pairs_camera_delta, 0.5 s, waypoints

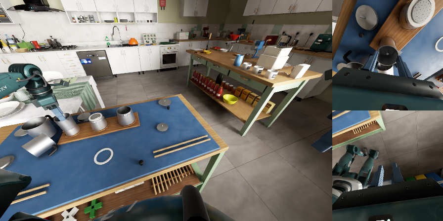R 368 77 254, -1 79 62, 97 -15 21, 25. L -508 23 535, 0 78 63, 70 44 -56, 51. Base. Head 11 39. Camera 1312, 0 -78 -62

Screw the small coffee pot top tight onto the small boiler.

R: position x=-2 y=-1 z=+1 rotation rx=-0.1 ry=+0.1 rz=-0.1 | L: position x=+0 y=+15 z=+13 rotation rx=-0.3 ry=+20.5 rz=+16.4 grip=-1 | base forward=+0 left=+0 turn_left=+0.0
